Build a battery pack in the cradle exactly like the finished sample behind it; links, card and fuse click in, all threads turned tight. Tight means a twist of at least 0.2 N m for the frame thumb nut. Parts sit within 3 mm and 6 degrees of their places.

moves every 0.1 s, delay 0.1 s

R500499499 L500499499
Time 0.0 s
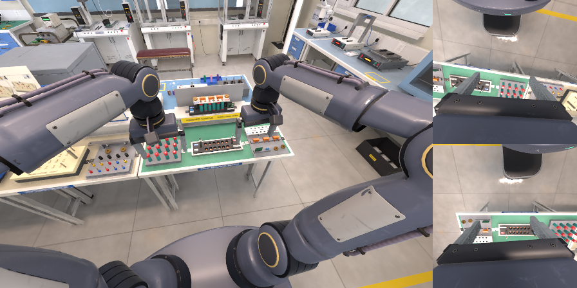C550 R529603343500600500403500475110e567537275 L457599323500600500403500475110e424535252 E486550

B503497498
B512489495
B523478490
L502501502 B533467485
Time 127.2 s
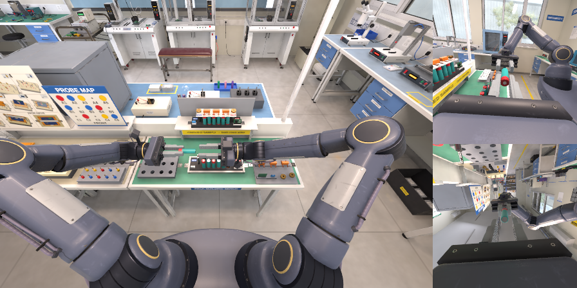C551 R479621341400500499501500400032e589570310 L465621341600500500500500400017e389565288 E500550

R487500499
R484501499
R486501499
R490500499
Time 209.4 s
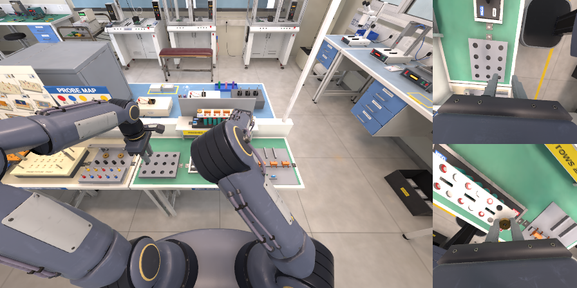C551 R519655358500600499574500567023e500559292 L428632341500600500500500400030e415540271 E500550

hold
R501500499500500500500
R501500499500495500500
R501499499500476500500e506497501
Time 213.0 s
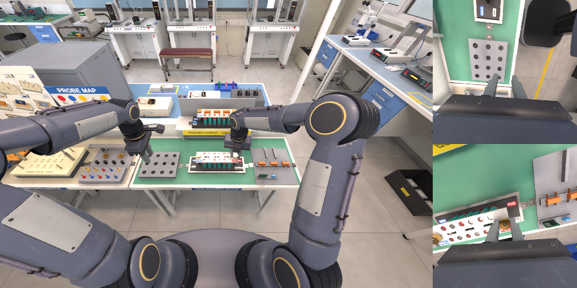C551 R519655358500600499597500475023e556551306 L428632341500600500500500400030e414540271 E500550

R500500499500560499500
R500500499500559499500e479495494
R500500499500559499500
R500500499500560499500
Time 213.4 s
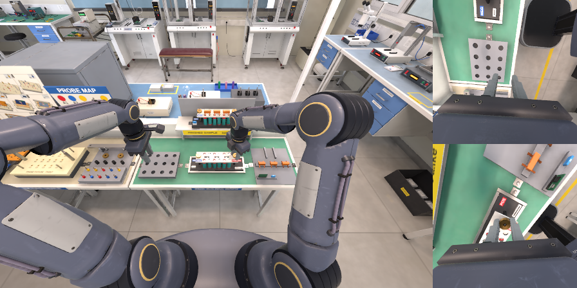C551 R519655358500600499545499411023e549549304 L428632341500600500500500400030e414540271 E500550

R500500499500559499500
R500500499500559499500
R500500499500560499500
R500500499500560499500e475499495
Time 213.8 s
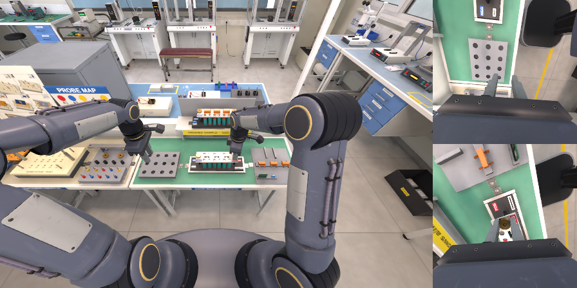C551 R519655358500600499463499407023e542547301 L428632341500600500500500400030e414540271 E500550

R500500499500559499500
R500500499500560500500
R500500499500560500500
R500500499500559499500
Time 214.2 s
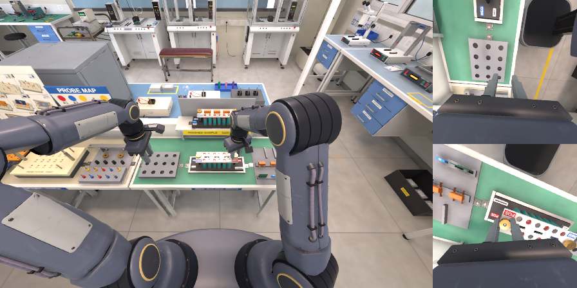C551 R519655358500600499403500476023e530547298 L428632341500600500500500400030e414540271 E500550

R500500499500560499500e473505495
R501500499500561499500
R501500499500559499500
R501500499500560499500
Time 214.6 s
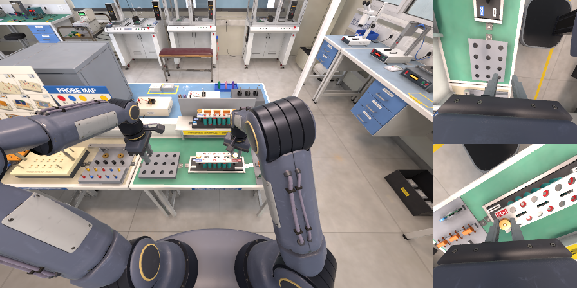C551 R519655358500600499417500556023e521549296 L428632341500600500500500400030e415540271 E500550

R501500499500560499500e471510495
R501500499500560499500
R501500499500559499500
R501500499500560499500
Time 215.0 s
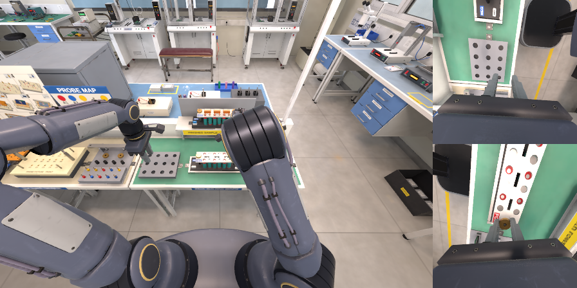C551 R519655358500600499488501599023e510553294 L428632341500600500500500400030e415540271 E500550

R501500499500559499500
R501500499500560499500
R501500499500556499500e476518498
R501500499500537499500
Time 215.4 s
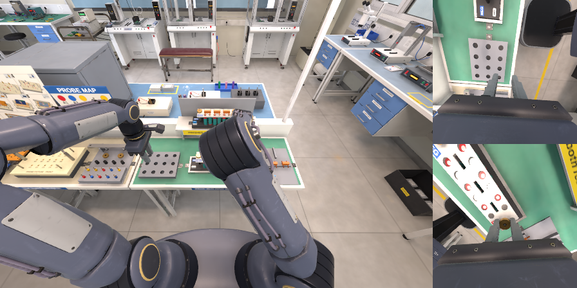C551 R519655358500600499565501576023e501558292 L428632341500600500500500400030e415540271 E500550

hold
R501500499500502500500
R501500499500500500500
R501500499500500500511
R501500499500501500500
hold
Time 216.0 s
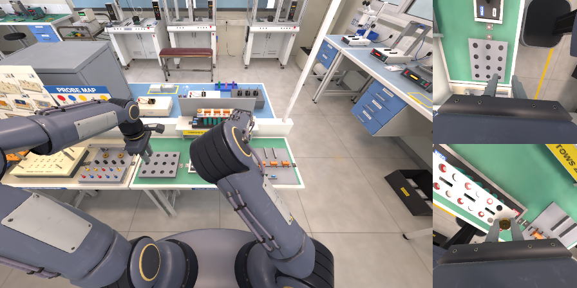C551 R519655358500600499574500567023e499559292 L428632341500600500500500400030e415540271 E500550

hold
R501500499500495500500
R501499499500476500500
R501499499500455500500
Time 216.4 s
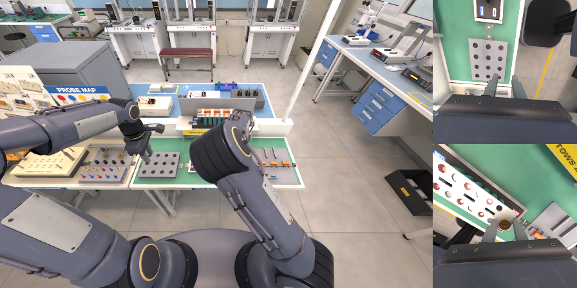C551 R519655358500600499573500568034e499559292 L428632341500600500500500400030e415540271 E500550

R501499499500442501500
R501499499500441501500e522487505
R501499499500440500500
R500500499500441500500
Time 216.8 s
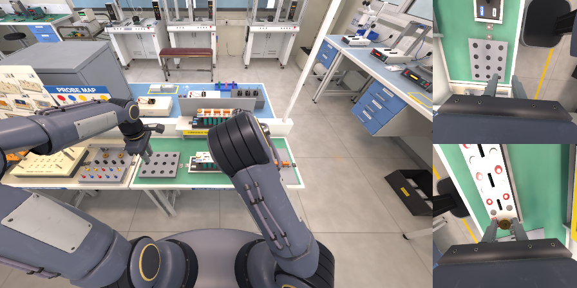C551 R519655358500600499500501600034e509553294 L428632341500600500500500400030e415540271 E500550

R500499499500440501500
R501499500500441501500
R501499499500441500500
R501499499500441500500e522495506
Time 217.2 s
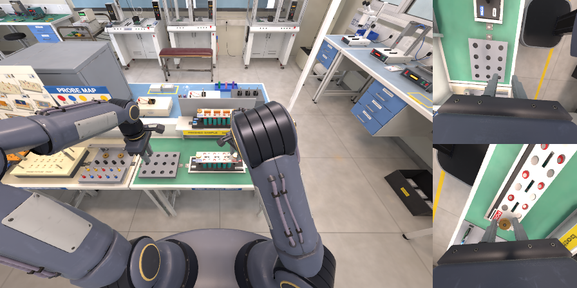C551 R519655358500600499425501567034e520549296 L428632341500600500500500400030e415540271 E500550

R501499499500439501500
R501499499500440501500
R501499499500441500500
R500500499500441500500
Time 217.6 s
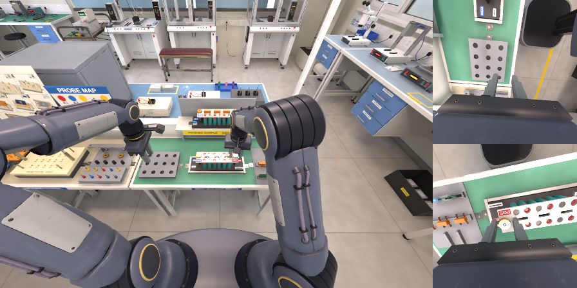C551 R519655358500600499401500488034e530547298 L428632341500600500500500400030e415540271 E500550

R500500499500439500500e520501506
R501499499500439501500
R501499499500440501500
R501499499500440500500
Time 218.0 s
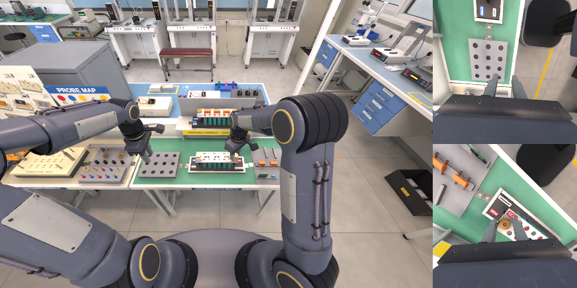C551 R519655358500600499443499418034e539547300 L428632341500600500500500400030e415540271 E500550

R500500499500440500500
R500499499500440500500e517503506
R501500499500440501500
R500499499500441501500
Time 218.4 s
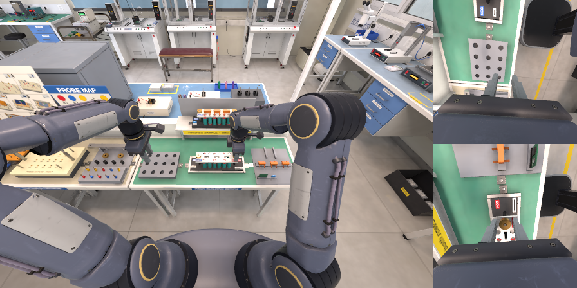C551 R519655358500600499524499403034e547548303 L428632341500600500500500400030e414540271 E500550

R501500499500441500500
R500499499500441500500
R501499499500440501500e515506505
R501499499500444501466
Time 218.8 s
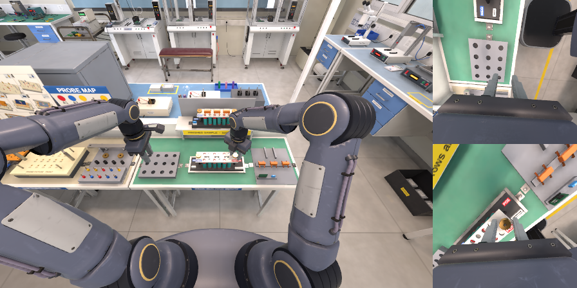C551 R519655358501600499588499453034e554551305 L428632341500600500500500400030e415540271 E500550

R501499499500462501500
R500500499500485500500
hold
R500500499500504500500
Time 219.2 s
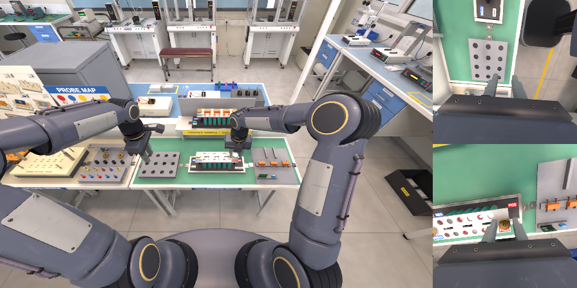C551 R519655358500600499600500496025e556551306 L428632341500600500500500400030e414540271 E500550

R500499499500524500500
R500499499500546500500
R500499499500557500500
R500499499500560499500
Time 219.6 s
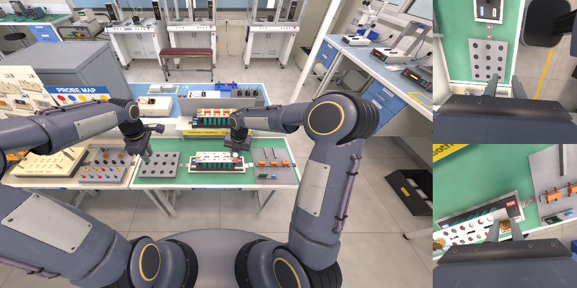C551 R519655358500600499590500456023e553550305 L428632341500600500500500400030e414540271 E500550

R500499499500561499500
R500499499500561499500e478495495
R500499499500560499500
R500499499500560499500
